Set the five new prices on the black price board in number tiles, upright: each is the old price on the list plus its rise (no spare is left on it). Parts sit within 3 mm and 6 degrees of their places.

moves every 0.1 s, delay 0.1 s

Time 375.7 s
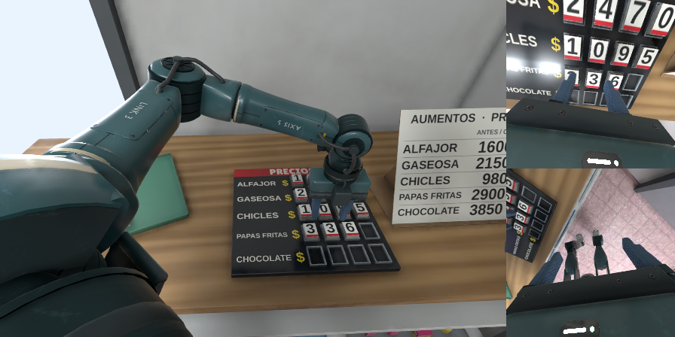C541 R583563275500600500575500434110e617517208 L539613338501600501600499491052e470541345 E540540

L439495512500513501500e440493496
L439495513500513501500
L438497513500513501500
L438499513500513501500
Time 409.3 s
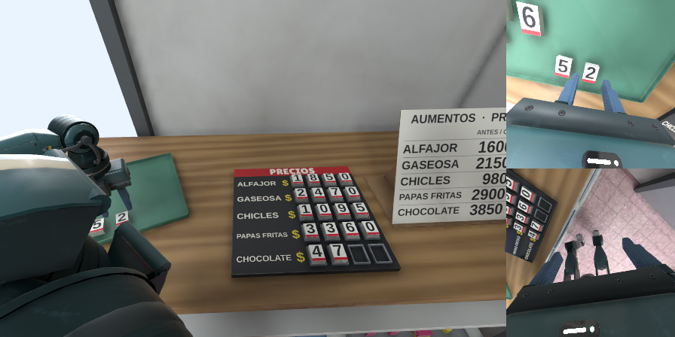C541 R583563275500600500575500434110e617517208 L418617345500600501591499541042e382550280 E540540

L500514500
L500515500500501500500
L500513500
L500510500
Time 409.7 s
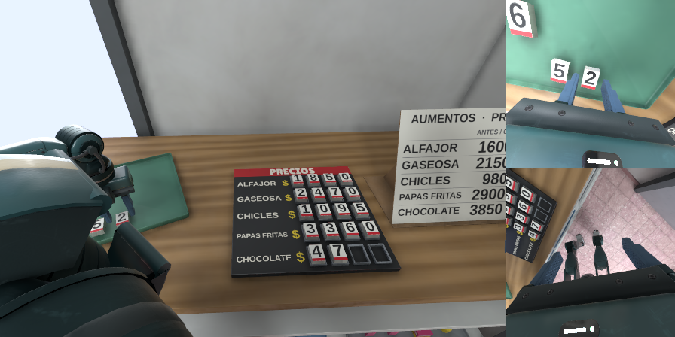C541 R583563275500600500575500434110e617517208 L418623345500600500592500540042e383550281 E540540

L500507500e500504499
L500504500
L500502500
hold
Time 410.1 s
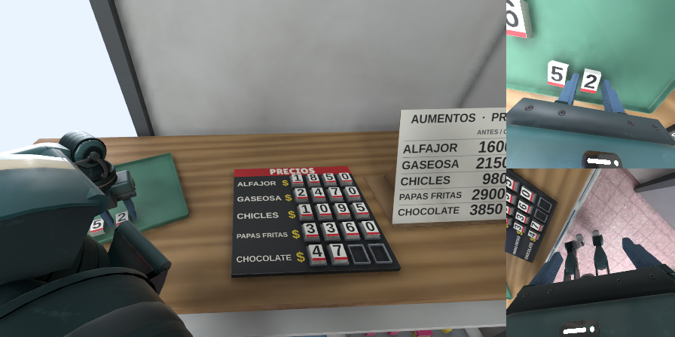C541 R583563275500600500575500434110e617517208 L418625345500600500592499540042e383551282 E540540

hold
L500500500500500500460
L500500500500500500460
L500500500500500500464
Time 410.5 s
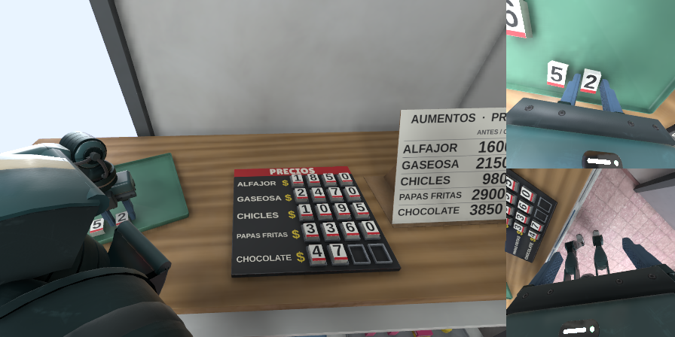C541 R583563275500600500575500434110e617517208 L418626345500600500592500540032e383551282 E540540

hold
hold
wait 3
L500495500
L500490500
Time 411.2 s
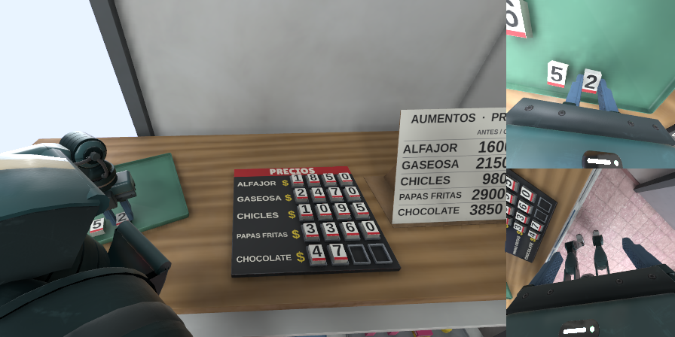C541 R583563275500600500575500434110e617517208 L418625345500600500592500540027e383551282 E540540

L500485500
L501484500
L507487498
L517490497500501500500
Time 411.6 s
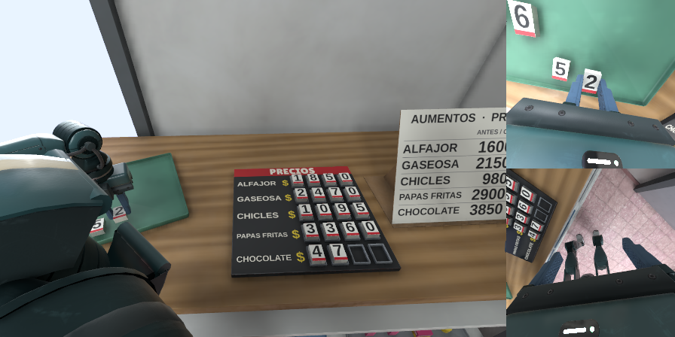C541 R583563275500600500575500434110e617517208 L419619345500600501592499540027e383550281 E540540

L534491495500503500500e502502512
L549492492500504500500e505502523
L557493490500505500500e508497533
L561493489499505500500e511495541
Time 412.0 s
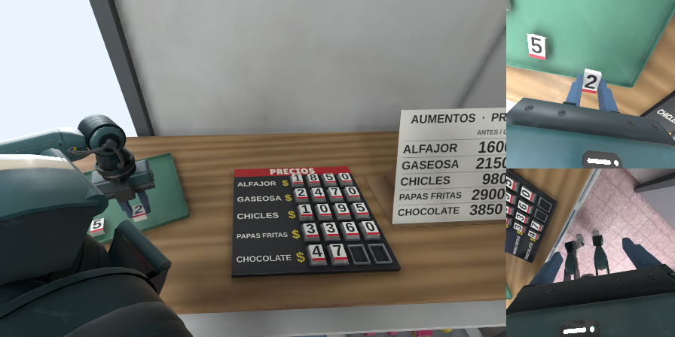C541 R583563275500600500575500434110e617517208 L436615342500600501593500536027e384550286 E540540

L562494489499505499500e518495548
L562496489499505499500
L563498489500505499500
L563499489500505499500
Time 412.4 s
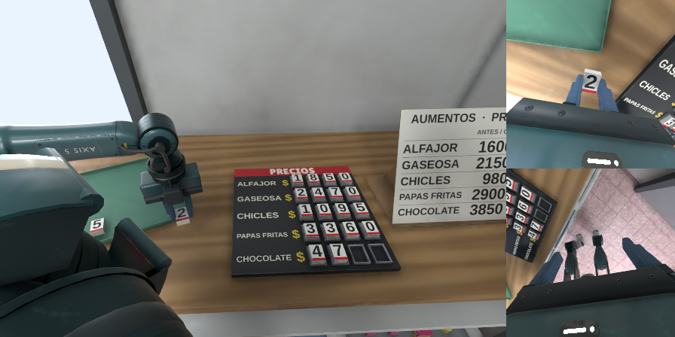C541 R583563275500600500575500434110e617517208 L462613337500600500596500529027e392547307 E540540

L562499489500505499500
L562499489499505499500
L563499489499505499500e564483545
L563499489500505499500
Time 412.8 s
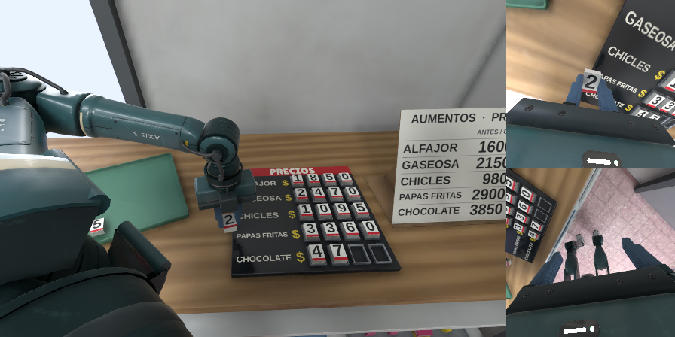C541 R583563275500600500575500434110e617517208 L490613332500600500598500521027e414540331 E540540

L562498490500505499500
L562499489499505499500
L562500489500505499500
L562501489500505499500e568497506
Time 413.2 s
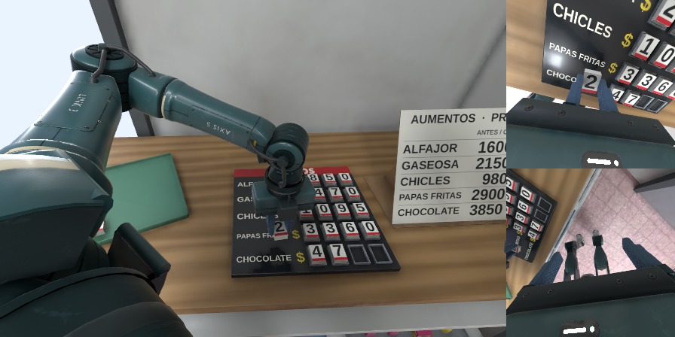C541 R583563275500600500575500434110e617518208 L517612327500600500599500514027e444536344 E540540

L563503490500505499500
L561504491500505499500
L556506491500504499500
L549506492500504499500
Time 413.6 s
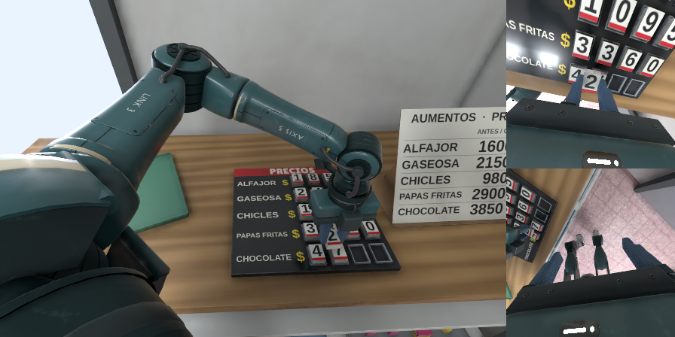C541 R583562275500600500575500434110e617517208 L543613322500600500600500506027e473536344 E540540

L536507495
L522507498
L509505500500501499500
L502501501
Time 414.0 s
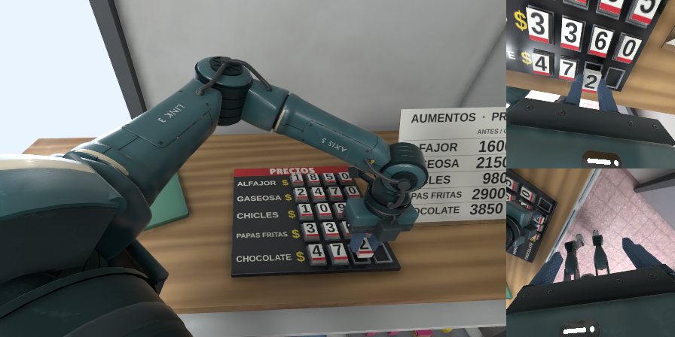C541 R583562275500600500575500434110e617517208 L557617319500600500600500503027e488539340 E540540

hold
hold
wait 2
L499503502
L499507503501499500500
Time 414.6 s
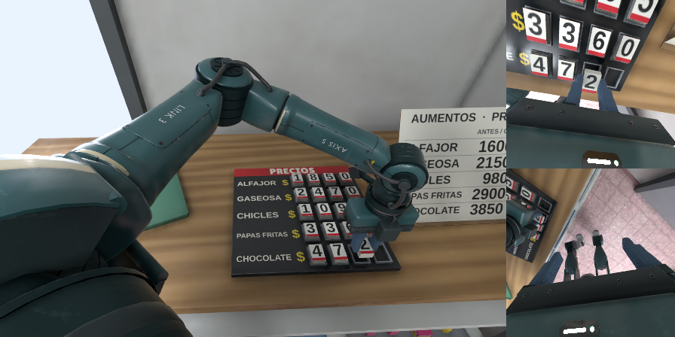C541 R583562275500600500575500434110e617517208 L557617319501600500600499503027e488540339 E540540

L499509502
L500510500
L500509500
L501508500
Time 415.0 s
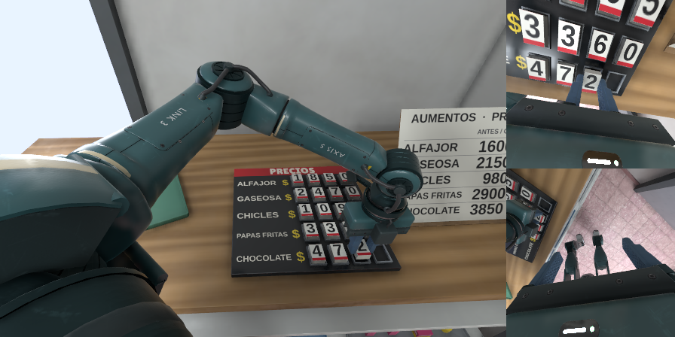C541 R583562275500600500575500434110e617517208 L557620320501600501600499503027e488541339 E540540

L501507500
L500507500
hold
L500504500499500500500
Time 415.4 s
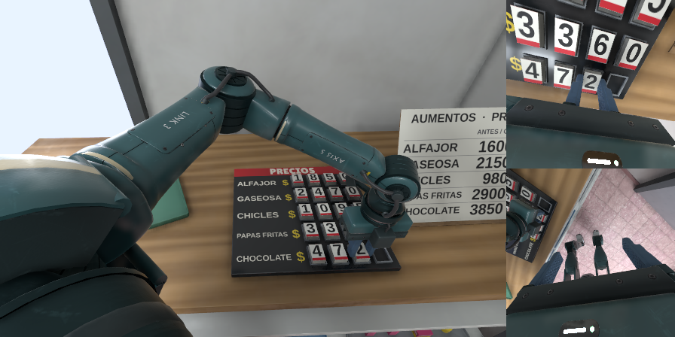C541 R583562275500600501575500434110e617517208 L557623320501600501600499503027e489543339 E540540

hold
hold
L500502500500500500510
L500501500499500500509
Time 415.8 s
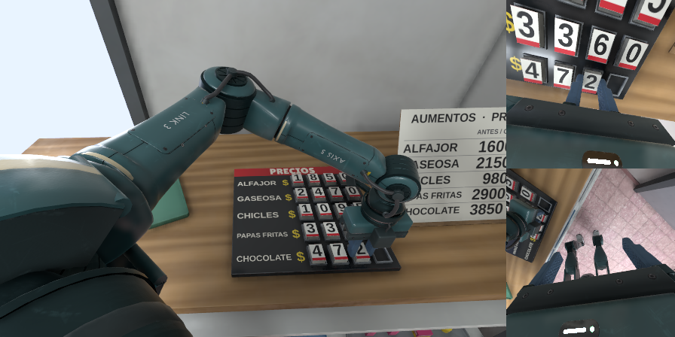C541 R583562275500600501575500434110e617517208 L557623320500600501600500504027e489543339 E540540

L500500500
L499498500
L500494500
L500490500
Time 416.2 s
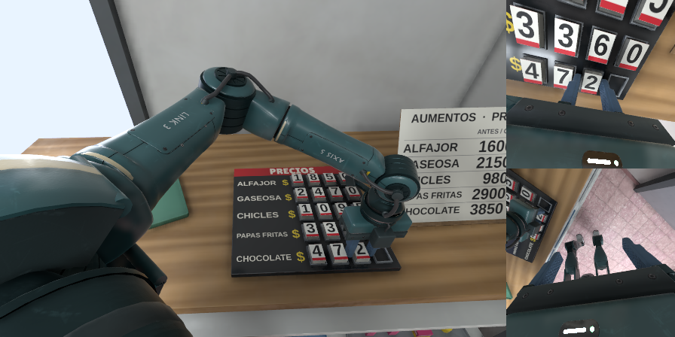C541 R583562275500600500575500434110e617517208 L557623320500600500600500504036e489543339 E540540

L500486500
L499484500
L492486501
L483491502500499500506e485489505
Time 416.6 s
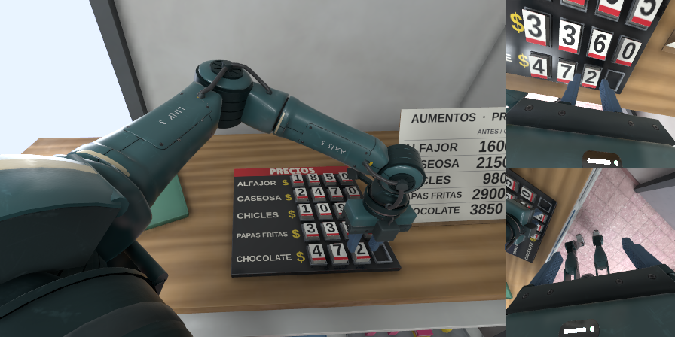C541 R583562275500600500575500434110e617517208 L557617320500600500600500504036e488540340 E540540

L467493505499498500500
L452493506498497500500
L443493507498496500500
L439494507498496500500
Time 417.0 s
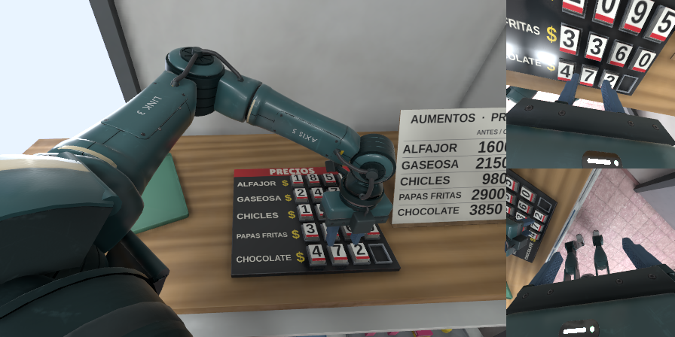C541 R583563275500600500575500434110e617518208 L543614322501600498600499506042e474536344 E540540

L438495507497496500500
L438496508497497501500
L438498508498497501500
L438499508498496500500
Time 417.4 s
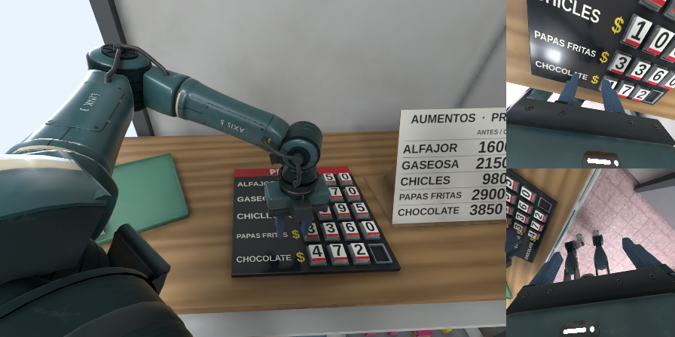C541 R583563275500600500575500434110e617518208 L516611325502600495599499512042e445536344 E540540

L437500507497496500500
L437500508497496501500
L438500508498496501500
L438501508498497500500
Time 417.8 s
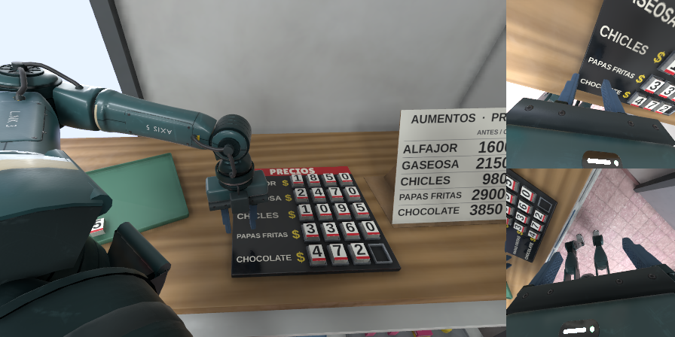C541 R583563275500600500575500434110e617518208 L489611328503600491598499518042e415540332 E540540

L438501508498497500500
L437500507498496501500e461517443
L438500508498496501500
L438501508497496500500
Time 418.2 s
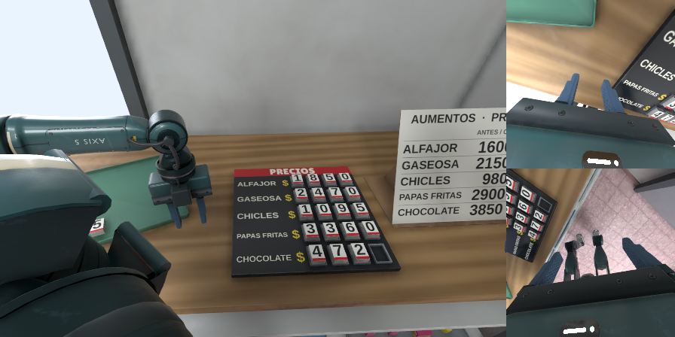C541 R583563275500600500575500434110e617518208 L462611332504599488597499524042e393546308 E540540

L437502508497497500500
L437503508498497501500e488507459
L437505507498496501500
L438506507498496500500
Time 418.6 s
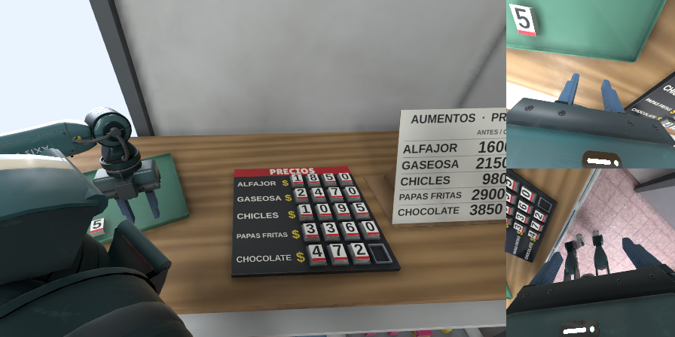C541 R583563275500600500575500434110e617518208 L436612335506599484596499529042e384550287 E540540

L443507507498497500500e497499482
L450507507498497500500e499503490
L464507505
L478507503499499501500
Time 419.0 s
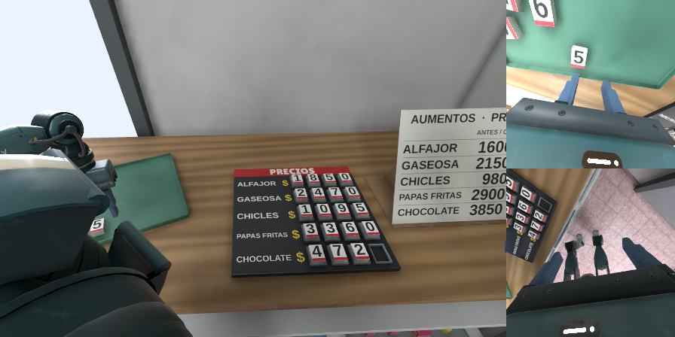C541 R583563275500600501575500434110e617518208 L411614338508598481594499534042e382551279 E540540

L490504502
hold
hold
L500500500
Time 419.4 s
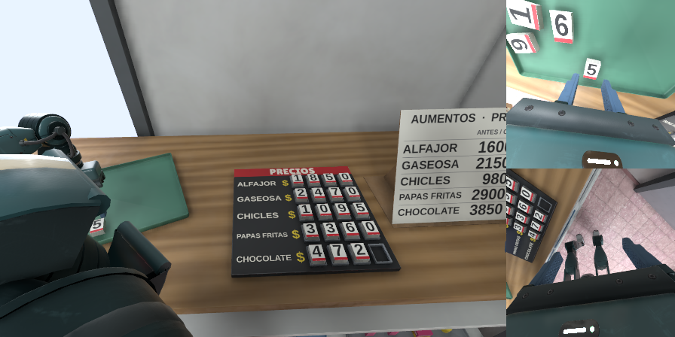C541 R583563275500600500575500434110e617517208 L406616339508598480594500535042e382551278 E540540

L500501500
L500505499500499500500
L500510499500498500500
L500513499
L501515500
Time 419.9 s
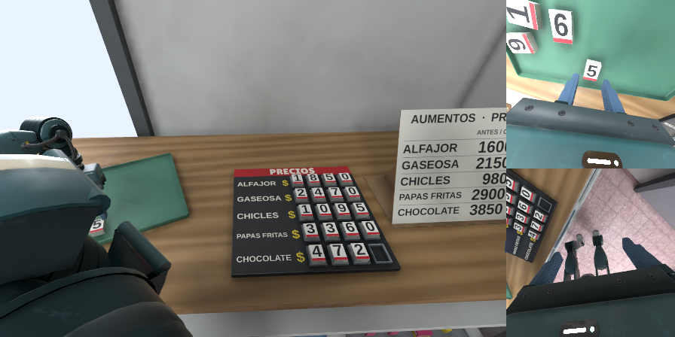C541 R583563275500600500575500434110e617517208 L405618338508598480593500536042e382551278 E540540

L501513500
L500510501e501505502
L500506501
L500504500
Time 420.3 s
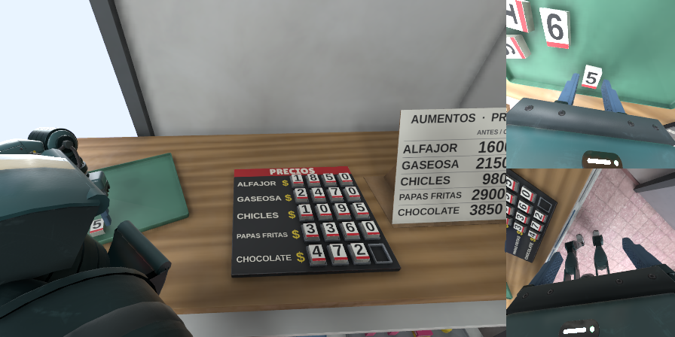C541 R583563275500600500575500434110e617517208 L406624339508598481593500536042e383552280 E540540

hold
hold
L500500500500500500460
L500500500500500500460
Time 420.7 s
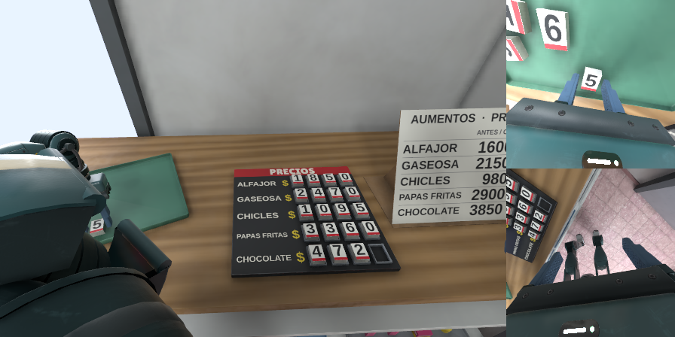C541 R583563275500600500575500434110e617518208 L406625339508598481593500536042e383552280 E540540

L500500500500500500460
hold
hold
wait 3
L500495500
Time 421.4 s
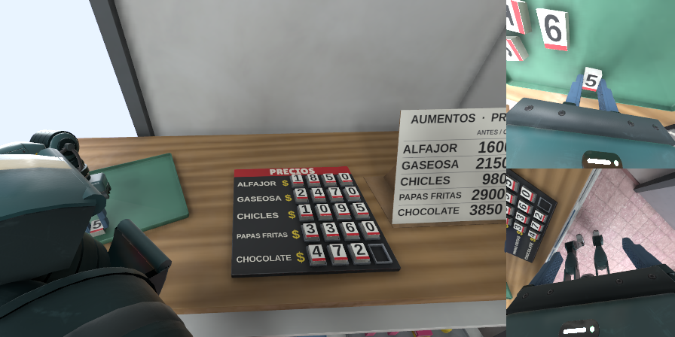C541 R583563275500600500575500434110e617518208 L406625339508598481593500536027e383552280 E540540

L500490500
L500486500
L501484499
L507487499
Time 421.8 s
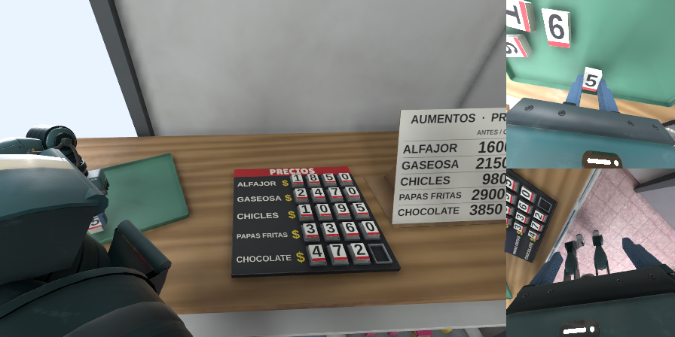C541 R583563275500600500575500434110e617518208 L406621339508598481593500536027e382551279 E540540

L517491498500501500500
L533493496500502500500e501502506
L548493495500503499500e502503512
L557493495500504499500e504502521
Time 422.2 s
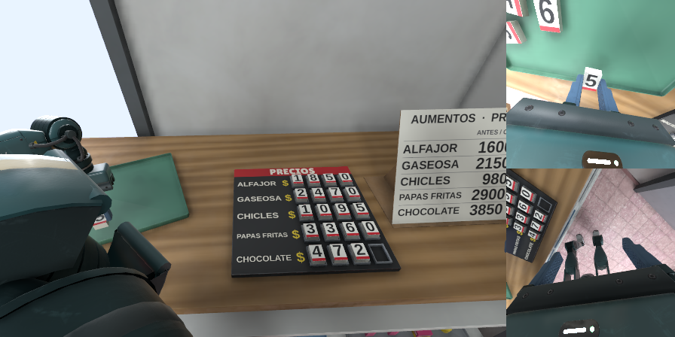C541 R583563275500600500575500434110e617518208 L414617337507598481594500535027e382551280 E540540

L560493494500504500500e506500528
L560494493500503500500
L561494493500503499500
L561496493499504499500
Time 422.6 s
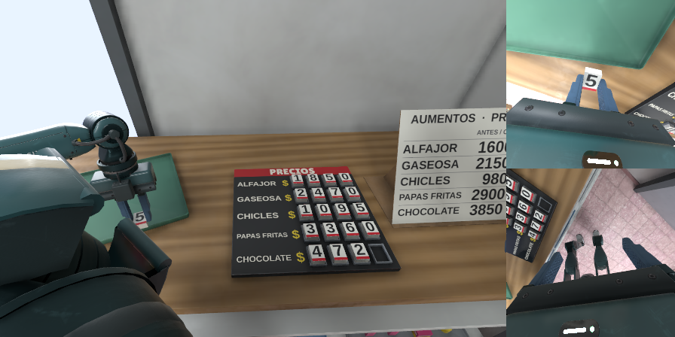C541 R583563275500600500575500434110e617518208 L439614335506598481595500530027e385550291 E540540

L561498494499504499500
L562499493500504499500
L562499493500503499500
L561499493500503499500
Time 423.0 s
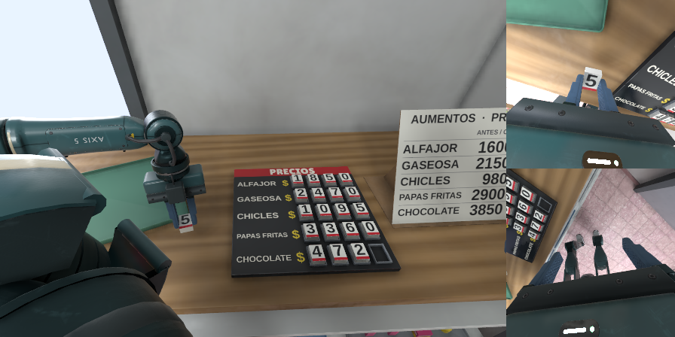C541 R583563275500600500575500434110e617518208 L466612331505598480597500524027e396545313 E540540

L561500494500504499500
L562500494500504499500e557483543
L562499494499503499500
L562498495500503499500
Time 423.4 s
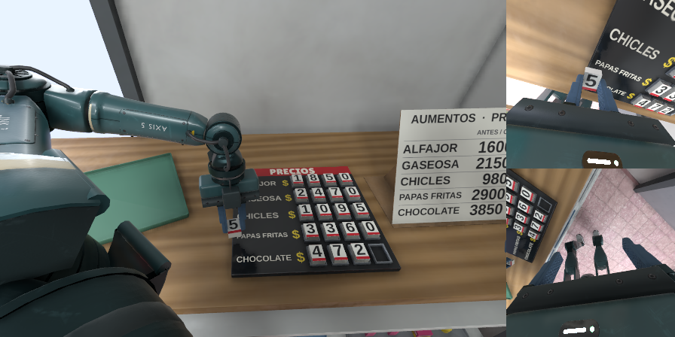C541 R583562275500600500575500434110e617517208 L492612328504598480598500518027e419538334 E540540

L562499493500504499500
L562499494500504499500
L562500494500503499500
L561502494500503499500
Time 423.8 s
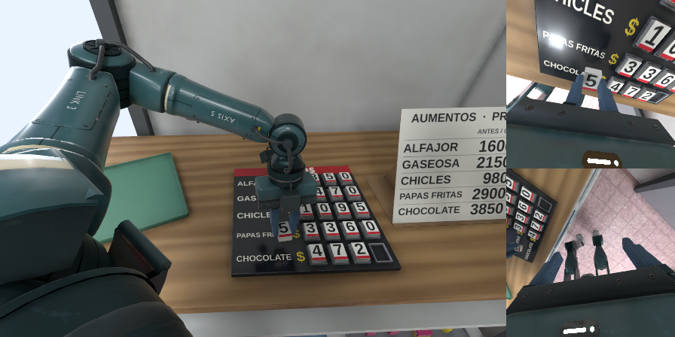C541 R583562275500600500575500434110e617517208 L519611325502598479599500513027e447534344 E540540

L561503494500504499500
L562504494500504499500
L561505495500503499500
L556506496500503499500
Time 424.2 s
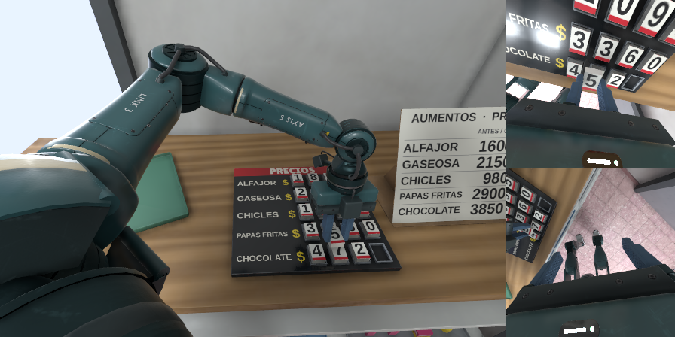C541 R583562275500600500575500434110e617517208 L545613322501598479600501508027e474536344 E540540

L549506496501503499500
L535506497501502499500
L521506499
L510504501
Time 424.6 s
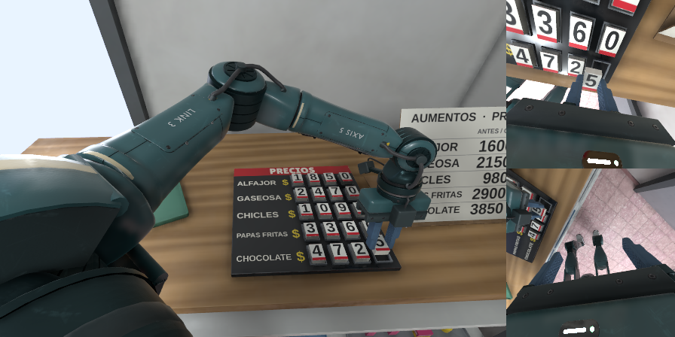C541 R583562275500600500575500434110e617517208 L566615319500598479600500503027e494541337 E540540

hold
hold
hold
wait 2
L499500501
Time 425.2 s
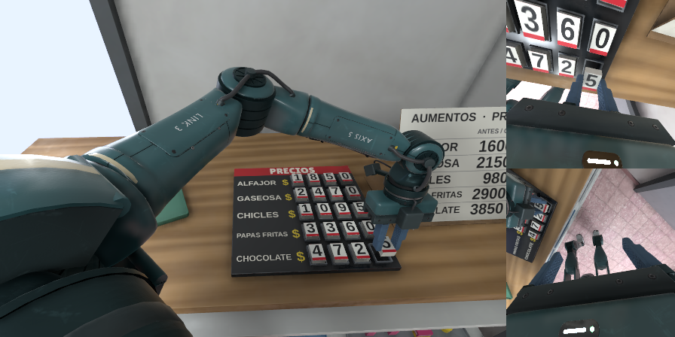C541 R583562275500600500575500434110e617517208 L569616319501598479600500503027e496542336 E540540

hold
hold
hold
L501503501
L501506501500501500500
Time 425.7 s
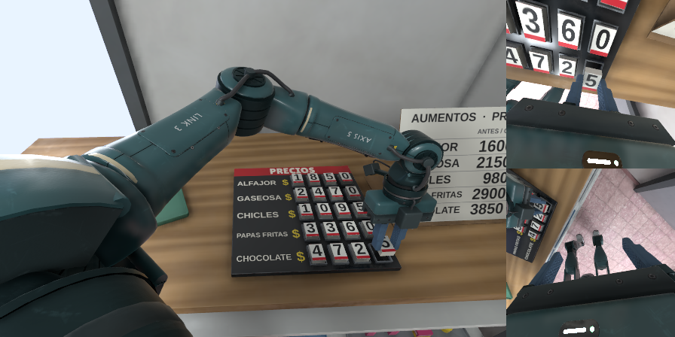C541 R583562275500600500575500434110e617517208 L568616319501598479600500503027e496542336 E540540

L500509500
L500509500
L500508500
L500507500
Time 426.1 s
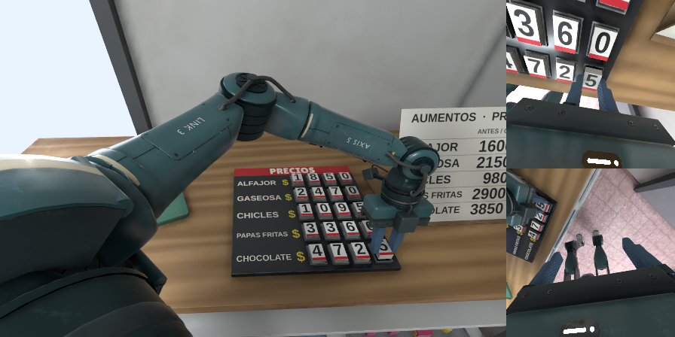C541 R583562275500600500575500434110e617517208 L569620319501598479600500502027e497544335 E540540

L500507500
L500506500
hold
L500503500
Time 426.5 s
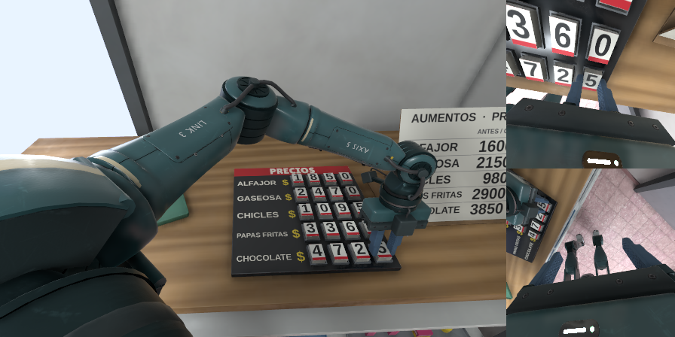C541 R583562275500600501575500434110e617517208 L569622320501598480600500503027e497545335 E540540

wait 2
L500501500500500500510
L500500500500500500509
hold
L500498500
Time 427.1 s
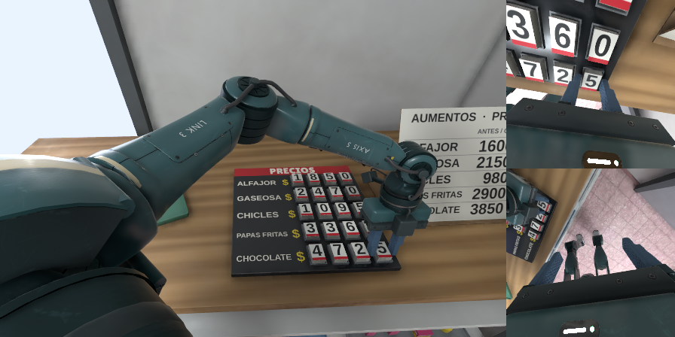C541 R583562275500600500575500434110e617517208 L569622320501598480600500503036e497545335 E540540

L500494500e501494500
L500490500
L500485500
L499482501
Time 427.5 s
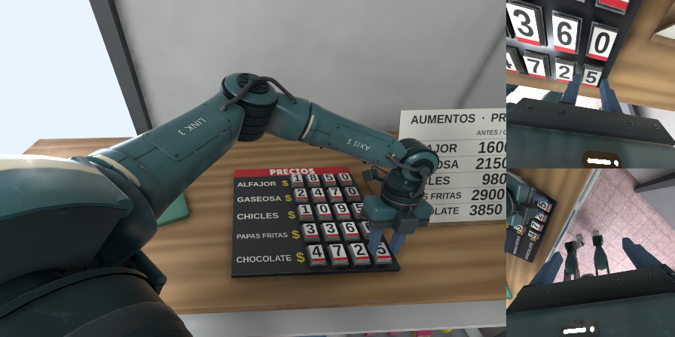C541 R583563275500600500575500434110e617518208 L569620319501598480600500503036e497544335 E540540

L496483505
L490485511501500500540
L481477521504500500540
L474468531505500500540
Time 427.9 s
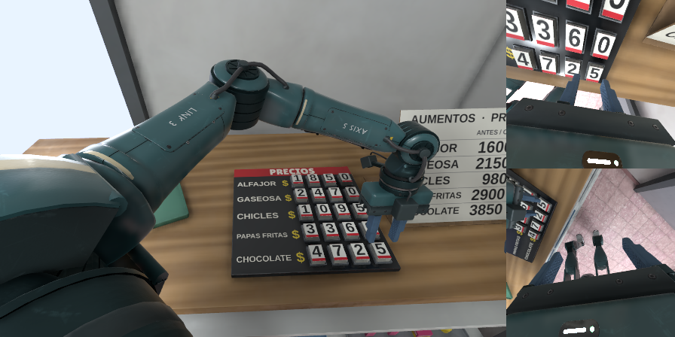C541 R583563275500600500575500434110e617518208 L565612323501598481600500503043e494540337 E540540

L469462537506500500540
L466460538506500501540
L466460539507500501535
L467460539507500501500
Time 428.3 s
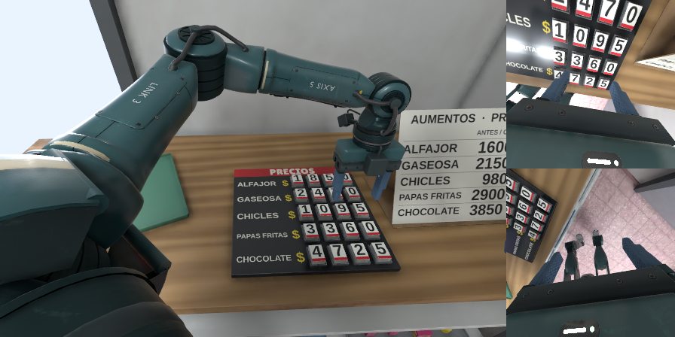C541 R583563275500600500575500434110e617518208 L552595339501600490600499503079e480530342 E540540

L469463535506500501500
L473468530505500501500
L481477522504500501500e484488498
L489486514e491491498
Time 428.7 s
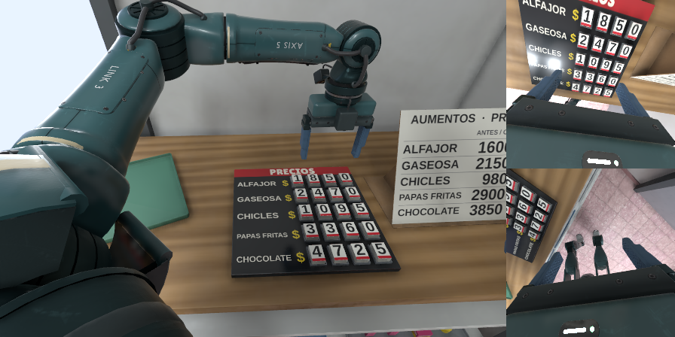C541 R583563275500600500575500434110e617518208 L540580354501600499600499503100e466522343 E540540

L495493506
L498498502
hold
hold
hold
